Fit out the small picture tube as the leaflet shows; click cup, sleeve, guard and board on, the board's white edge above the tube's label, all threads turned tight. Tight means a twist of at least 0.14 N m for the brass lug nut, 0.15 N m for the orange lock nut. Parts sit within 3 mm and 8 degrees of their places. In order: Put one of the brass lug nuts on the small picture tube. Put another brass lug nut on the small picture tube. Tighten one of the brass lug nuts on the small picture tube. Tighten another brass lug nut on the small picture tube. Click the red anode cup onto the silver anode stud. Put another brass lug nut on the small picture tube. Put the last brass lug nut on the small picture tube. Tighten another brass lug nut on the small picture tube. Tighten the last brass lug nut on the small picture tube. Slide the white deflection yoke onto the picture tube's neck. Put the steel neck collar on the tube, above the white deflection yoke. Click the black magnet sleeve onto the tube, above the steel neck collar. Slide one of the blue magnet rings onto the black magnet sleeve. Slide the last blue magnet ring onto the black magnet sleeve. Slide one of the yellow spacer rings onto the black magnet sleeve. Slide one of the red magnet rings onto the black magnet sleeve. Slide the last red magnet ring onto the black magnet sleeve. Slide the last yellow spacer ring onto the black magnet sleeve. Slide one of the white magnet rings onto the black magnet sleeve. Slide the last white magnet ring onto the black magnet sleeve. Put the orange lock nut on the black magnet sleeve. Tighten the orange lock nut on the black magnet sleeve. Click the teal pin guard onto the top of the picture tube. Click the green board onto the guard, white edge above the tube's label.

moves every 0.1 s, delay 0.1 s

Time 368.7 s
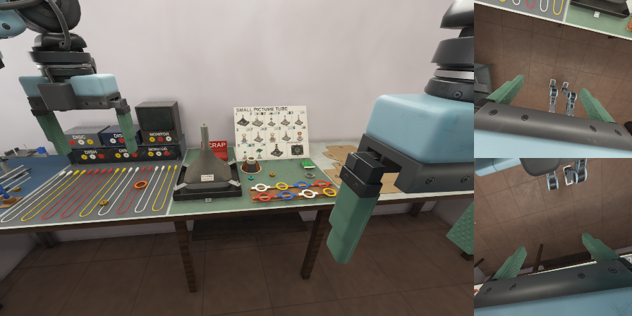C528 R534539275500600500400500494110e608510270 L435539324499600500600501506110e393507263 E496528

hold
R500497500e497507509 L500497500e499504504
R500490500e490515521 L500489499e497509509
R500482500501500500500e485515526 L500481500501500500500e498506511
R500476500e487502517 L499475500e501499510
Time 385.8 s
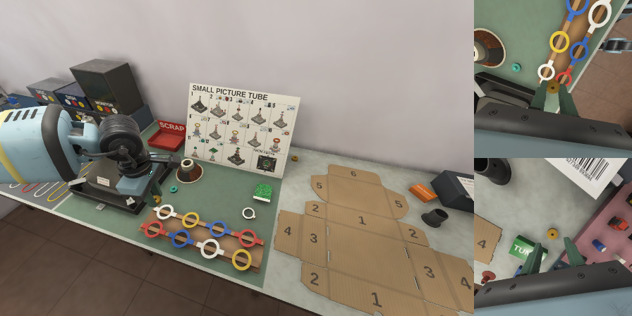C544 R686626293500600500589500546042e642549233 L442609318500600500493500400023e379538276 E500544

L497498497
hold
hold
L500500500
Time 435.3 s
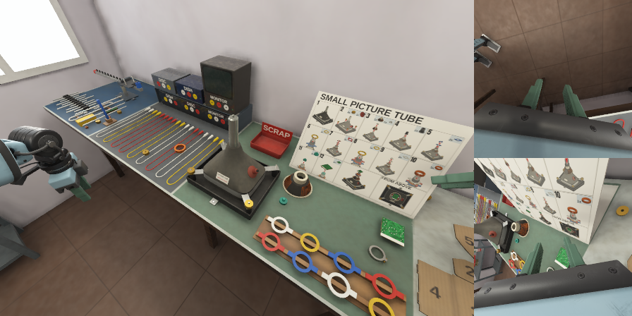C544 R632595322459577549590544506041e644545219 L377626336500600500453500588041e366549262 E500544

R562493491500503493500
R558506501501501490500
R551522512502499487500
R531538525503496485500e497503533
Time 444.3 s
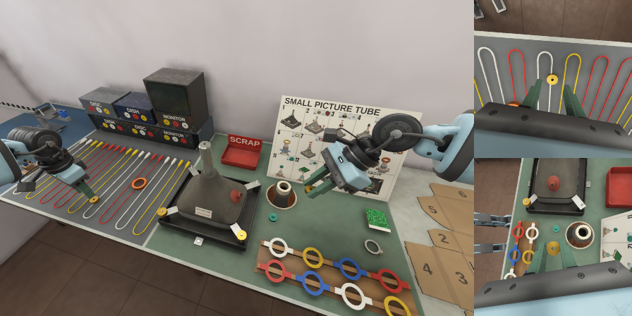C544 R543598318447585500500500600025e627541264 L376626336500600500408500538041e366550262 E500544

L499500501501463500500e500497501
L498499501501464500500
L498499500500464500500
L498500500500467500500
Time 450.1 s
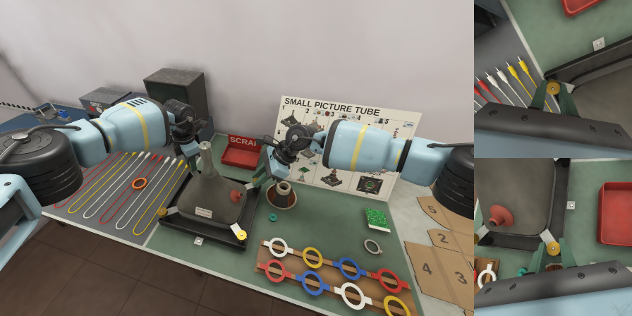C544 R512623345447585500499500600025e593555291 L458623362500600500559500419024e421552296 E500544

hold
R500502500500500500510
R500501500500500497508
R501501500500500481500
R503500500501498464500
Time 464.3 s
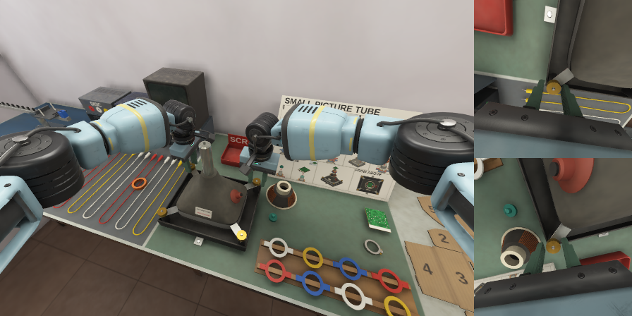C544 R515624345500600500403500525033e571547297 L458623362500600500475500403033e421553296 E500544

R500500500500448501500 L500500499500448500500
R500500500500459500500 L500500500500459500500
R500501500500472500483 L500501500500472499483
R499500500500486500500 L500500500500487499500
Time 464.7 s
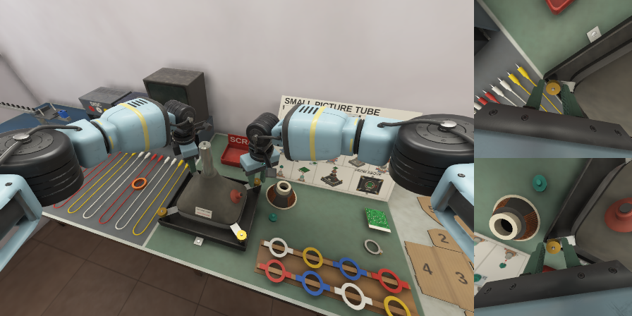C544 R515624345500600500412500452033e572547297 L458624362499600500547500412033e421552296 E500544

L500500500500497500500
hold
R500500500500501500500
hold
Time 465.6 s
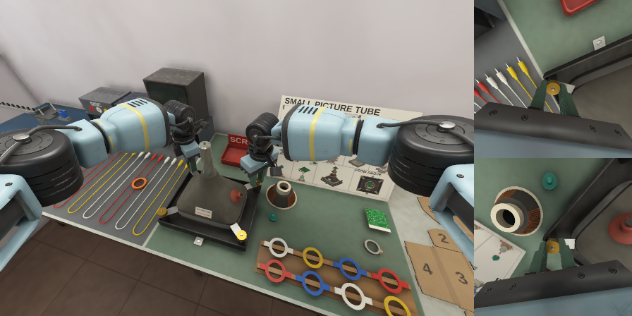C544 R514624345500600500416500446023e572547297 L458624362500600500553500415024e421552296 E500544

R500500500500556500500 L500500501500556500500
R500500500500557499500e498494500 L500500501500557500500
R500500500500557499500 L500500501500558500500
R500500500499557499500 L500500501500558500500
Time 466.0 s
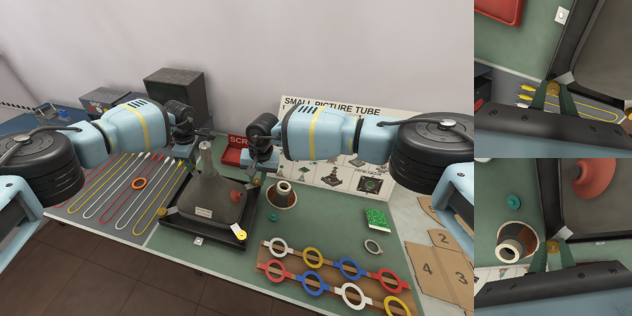C544 R514624345500600501404500527023e571546297 L458624362500600500473500404023e421553296 E500544

R500500500499557499500 L500500501500557500500
R500500500500557499500 L500500501500557500500
R501500500500557499500e498494500 L500500501500557500500
R501500500499557499500 L500500501500557500500
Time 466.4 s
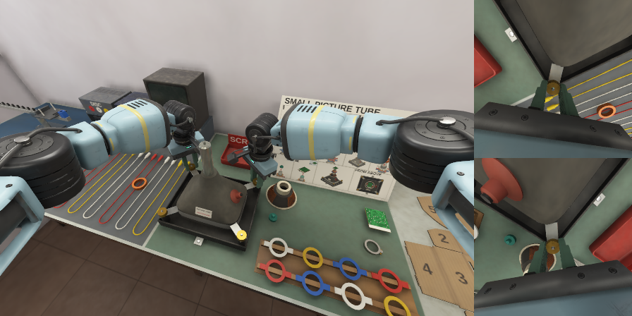C544 R514624345500600501457499590023e571546297 L458624362500600500409500458023e421553296 E500544

R501500500499557499500 L500500501500558500500
R501500499499557499500 L500500501500558500500
R501500499499557499500 L500500500500557500500
R500500499499557499500e496494500 L500500500500556500500
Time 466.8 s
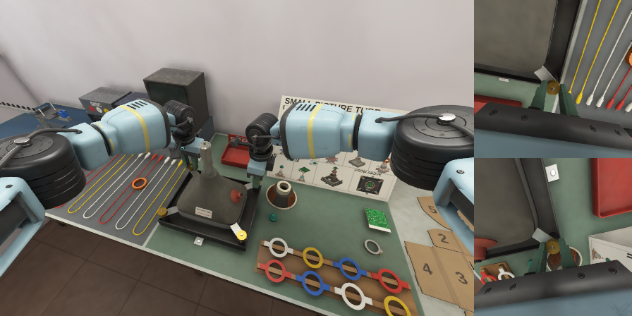C544 R514624345500600501540499592023e570544297 L459624362500600500409500542023e421554296 E500544

R500500499499558499500 L500500500500557500500
R500500499499557499500 L500500501500557500500
R500500499499556500500 L500500501500557500500
R500500499499557500500 L500500501500557500500
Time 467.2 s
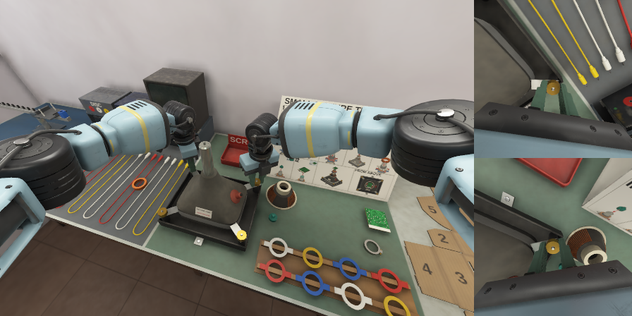C544 R514625345500600500596500529023e569542298 L458624362500600500472500596023e420554296 E500544

R500500498499557499500e495491500 L500500500500557500500
R500500498499557499500 L500500500500557500500
R499500498499557500500 L500500500499557500500
R499500498499557500500 L500500501500557500500
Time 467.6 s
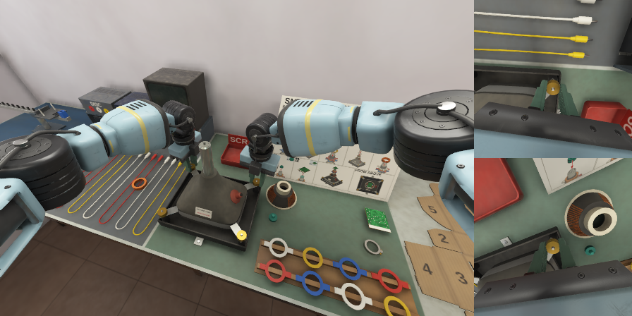C544 R515624345500600501584501446023e568539297 L458624362500600500555500584023e420554296 E500544

R499500498498556499500 L500500501500557500500
R499501498498557500500 L500500501500557501500
R499501499499557500500 L500500501500557500500
R499501499499553500510 L500500501500553500510
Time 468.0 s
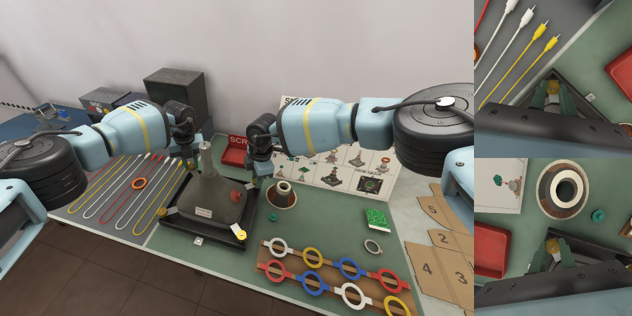C544 R515625345500600501514501401023e566537297 L458624362500600499599500513023e421555296 E500544

R499501499499531500500 L500500501500531500500
R500500500499505500500 L500500500500505500500
R500500500500476500500 L500500500500476500500
R500500500500454500500e501503500 L500500500500454500500e500496501
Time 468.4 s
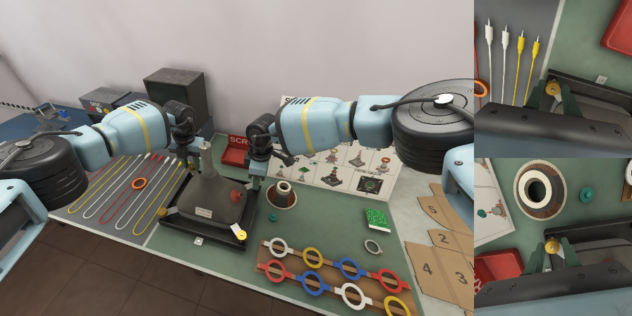C544 R514625345499600500483500401033e565535297 L458624362500600500598500482033e421555296 E500544

R500500500500445500500 L500500500500445500500
R500499500500443501500 L500500500500443500500
R500500500500443501500 L500500500500443500500
R500501500500443501500 L500500500500443500500
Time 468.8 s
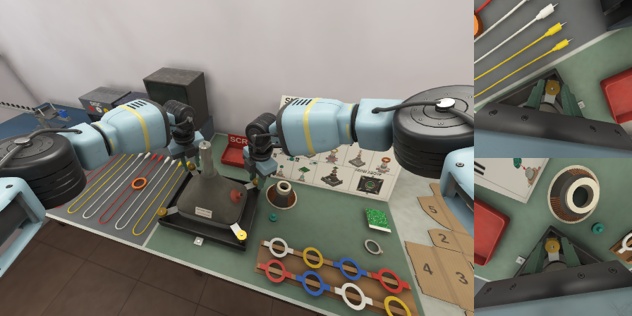C544 R514624345500600499561500420033e567537297 L458624362500600500580500560033e421554296 E500544

R500500501501443500500 L500500500500443500500
R500500501501443500500 L500500500500443500500
R500500500500443501500 L500500500500444500500
R501500500500444501500e502503500 L500500500500444500500
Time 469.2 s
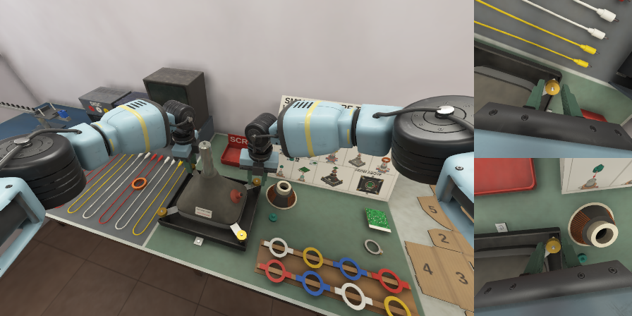C544 R514624345500600500600500494033e568541297 L459624362500600500507500600033e421554296 E500544

R501500500500443501500 L500500500500443500500
R500500500500443500500 L500500500500443500500
R500501500500444500500 L500501499500443500500
R500500500500443501500 L500500500500443500500
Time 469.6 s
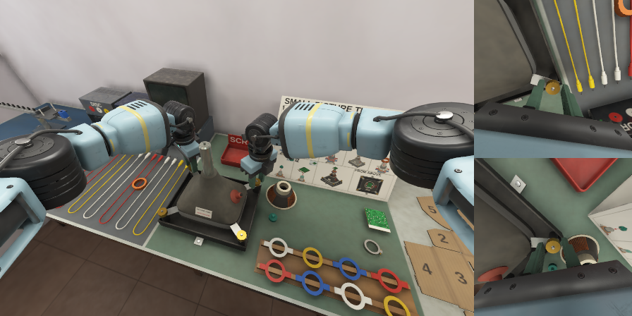C544 R514625345501600500570500572033e569543298 L458624362501600500429501571033e421554296 E500544

R500500500500443501500 L500500500500443500500
R500500500501443501500e501502501 L500500500500444500500
R500500500500443501500 L500500500500443500500
R500500500500446500500 L500500500500445500500e501496501
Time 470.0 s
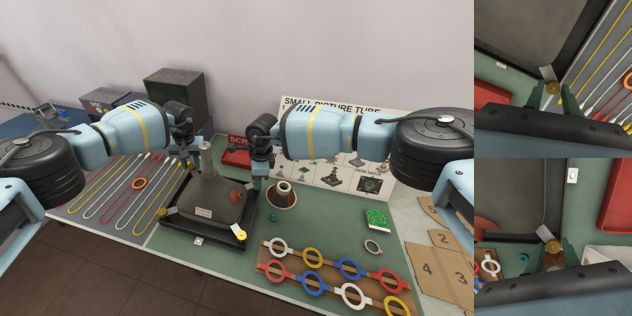C544 R514625345500600500491500600033e570544297 L458624362500600500400500493033e420554296 E500544

R500500500500458500500 L500500500500458500500
R500500500500472500483 L500499500500472500483
R500500500500486500500 L500500500500486500500
L500500500500497500500
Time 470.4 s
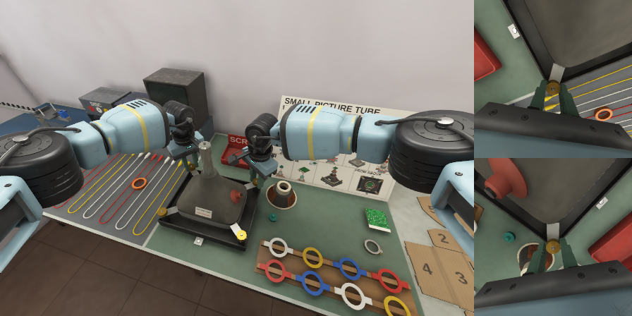C544 R514625345500600500440500580025e570546297 L458624362500600500420500441024e420553296 E500544

hold
hold
hold
R500500500500524500500 L501500500500524500500
R500500499500548500504 L501500500500548500500
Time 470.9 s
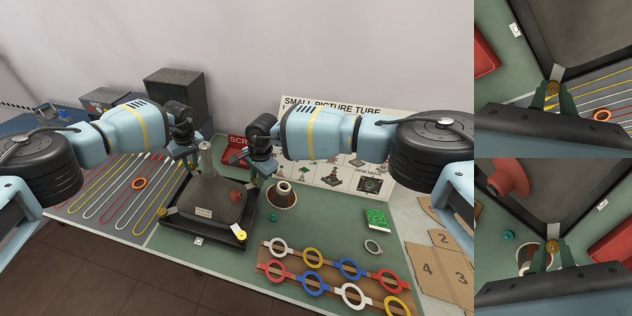C544 R514625345501600500439500579023e570546297 L458624362500600500420500440024e420553296 E500544

R500500499500556500500e499493500 L501500500500556500500
R500500499500557500500 L500500500500556500500
R500500499499557499500 L500500500500556500500
R500500499499556499500 L500500500500556500500
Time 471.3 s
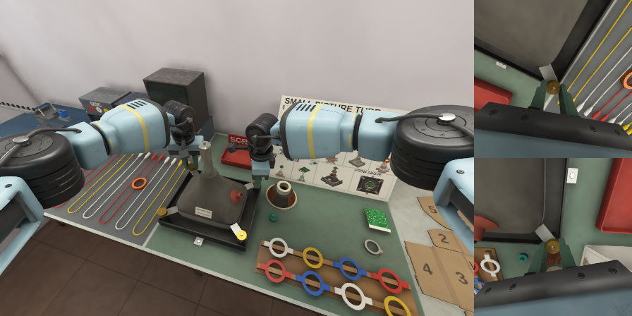C544 R515625345500600500513500599023e570544297 L458624362500600500401500514024e421553296 E500544

R500500499499556499500 L500500500500557500500
R500500499499557499500 L500500500500557500500
R500500499499557499500 L500500500500557500500
R500500499499556499500e496493500 L500500500500556500500
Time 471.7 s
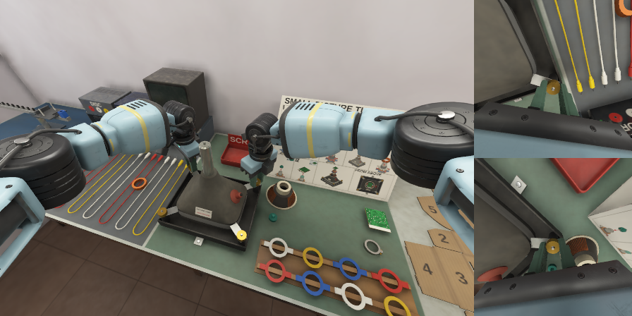C544 R514625345500600500583500556023e569543297 L459624362500600500445501584024e421554296 E500544

R500501499499556499500 L500500500500556500500
R500501499499555499500 L499500500500555500500
R500501499499546499500 L499500501500546500500
R500501499499536499500 L499500501500536500500
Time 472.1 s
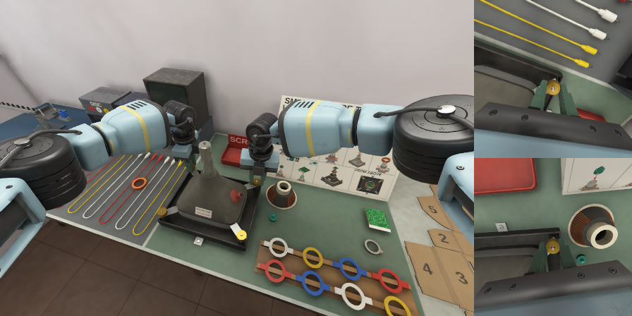C544 R514624345500600500597500476023e568540297 L459624362500600500526500597024e421554296 E500544

R500501499499532499500 L500500501500531500500
R500501500500530500500 L501500500500530500500
R500501501500523500500 L501500500500523500500
R501501501500515500490 L500500500500515500500
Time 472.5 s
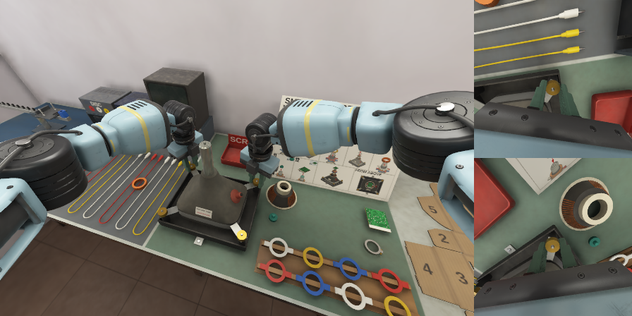C544 R514624345500600500574500433025e568539298 L459624362500600499568500573025e421554296 E500544

R501501500500511499500 L500500500500511500500
R500501500500510499500 L500500501500510500500
R500501500500511500500 L500500501500510500500
R500501500500510500500 L500500500500509500500
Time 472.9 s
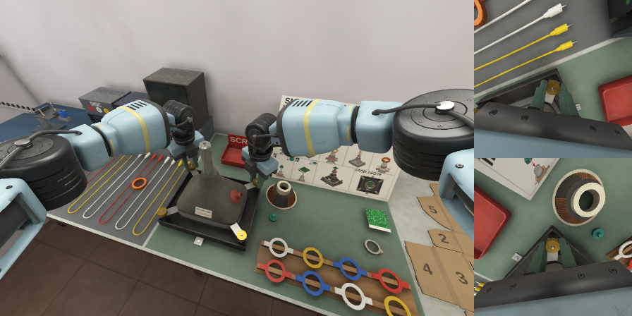C544 R514624345500600500560500420024e567539298 L458624362500600499581500559024e421554296 E500544

L500500500500506500500
L500500500500502500504
R500501499500500500500
hold
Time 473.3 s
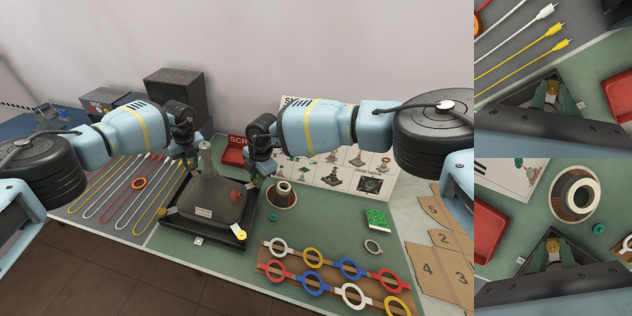C544 R514624345500600500552500415024e567538297 L458624362500600499586500551023e421554296 E500544

R500501499499500500504
hold
hold
R500501499500512500500 L500500500500512500500
R500501499500524500500e496494500 L500500500500525500500
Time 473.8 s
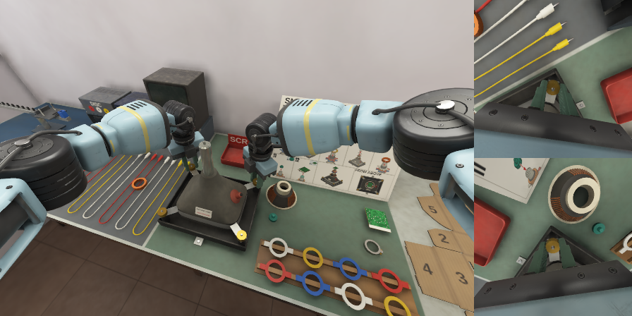C544 R514624345500600500551500414024e567538297 L458624362500600499586500551023e421554296 E500544

R500501499499529500500 L500500500500531500500
R500501499499528499500 L500500500500529500500
R501501499499518499500 L500500500500518500500
R501501499500508500490 L500500500500507500490
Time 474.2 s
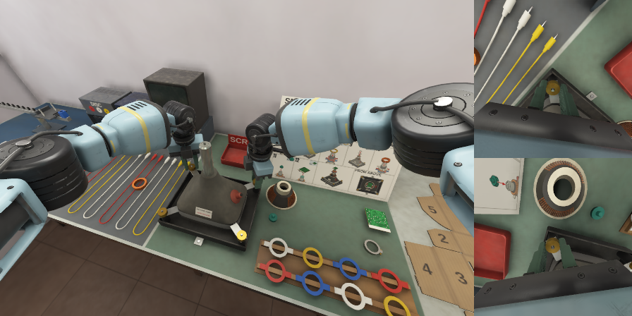C544 R514625345499600500517500401025e566536297 L458624362500600500599500515025e421555296 E500544

hold
hold
R502501499499502499500
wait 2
L500500500500503501500
L500500500500506501500
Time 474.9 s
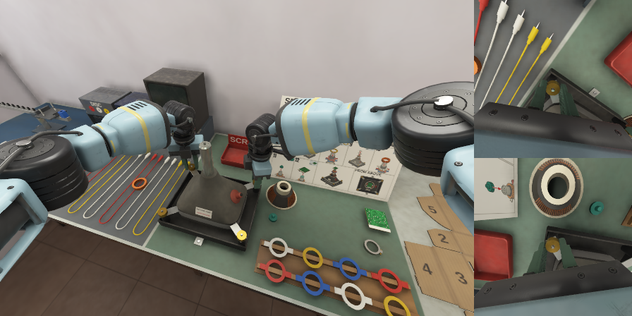C544 R514625345499600501512501401025e566536297 L458624362500600500600500509024e421555296 E500544

L500500499500508500500
L500500499500507500500
L500500500500504500500
L500500500500502500500
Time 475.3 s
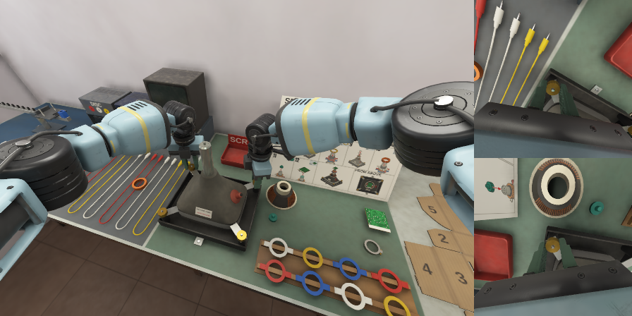C544 R514625345499600501512501401025e566536297 L458624362500600500600500501024e421555296 E500544

hold
hold
L500500500500503500500
L500500500500506500500
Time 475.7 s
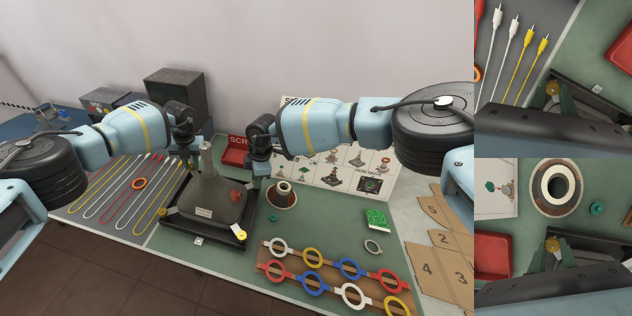C544 R514625345499600501512501401025e566536297 L458624362500600500600500499024e421555296 E500544

L500500500500507500500
L500500500500507500500
hold
hold
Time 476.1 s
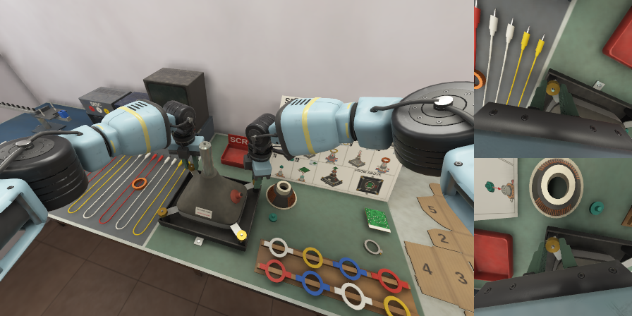C544 R514625345499600501512501401025e566536297 L459624362500600500599500490024e421555296 E500544

L500500500500499500510
L500500500500495500509
L500500499500480500500
L500500499500464500500
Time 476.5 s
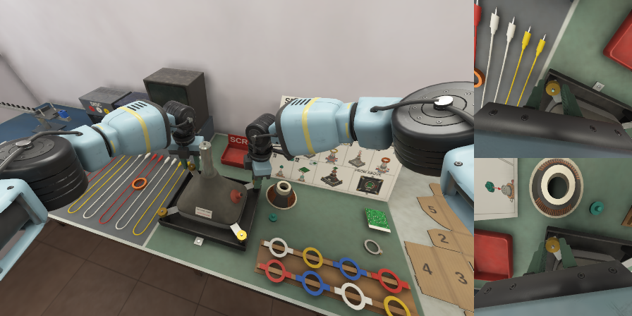C544 R514625345499600501512501401025e566536297 L458624362500600500600500497033e421555296 E500544

L500500500500457500500
L501500500500456500500
L501500500500456500500e501496501
L501500500500458500500
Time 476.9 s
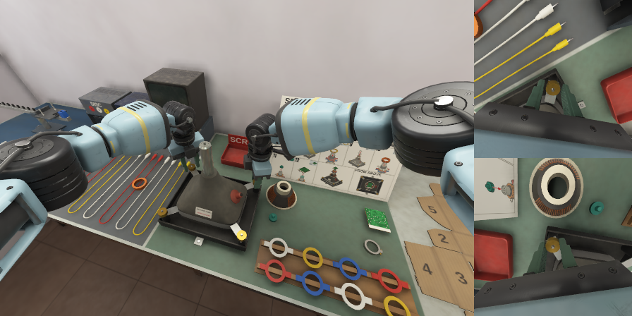C544 R514625345499600501512501401025e566536297 L458624362500600500582500557033e421555296 E500544

L500499500500465500500
L500500500500475500481
L500500500500487500500
hold
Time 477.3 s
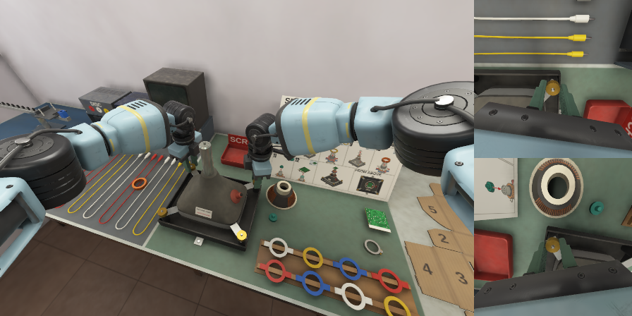C544 R514625345499600501512501401025e566536297 L458624362500600500548500588025e421554296 E500544

hold
L501500500500512500500
L501500500500524500500
L500500500500529500500
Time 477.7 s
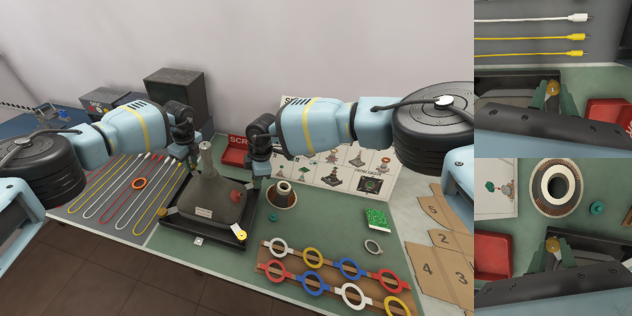C544 R514625345499600501512501401025e566536297 L459624362500600500557500583025e421554296 E500544

L500500500500528500500
L500500500500521500500
L500500500500514500500
L500500500500510500500
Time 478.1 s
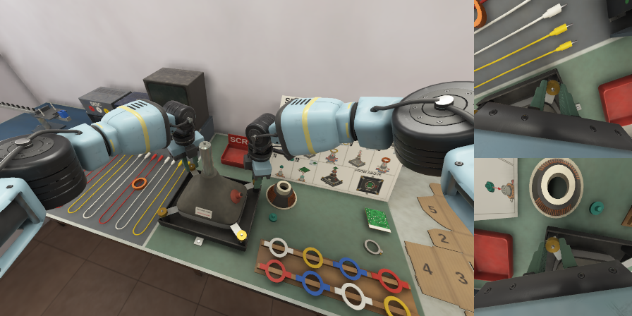C544 R514625345499600501512501401025e566536297 L458624362500600500582500558024e421554296 E500544

L500500500500509500500
L500500500500509500500
L500500500500510500500
L501500500500518500500
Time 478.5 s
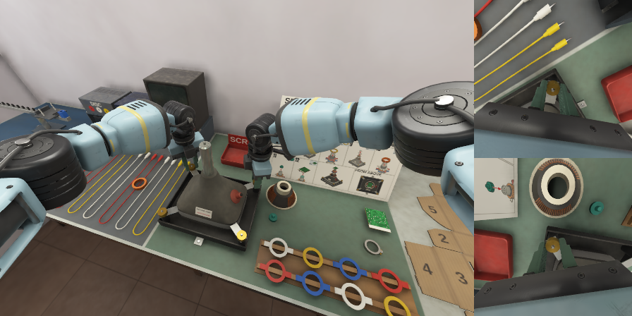C544 R514625345499600501512501401025e566536297 L458624362500600500589500546023e421554296 E500544

L501500499500524500500
L501500499500518500500
hold
hold
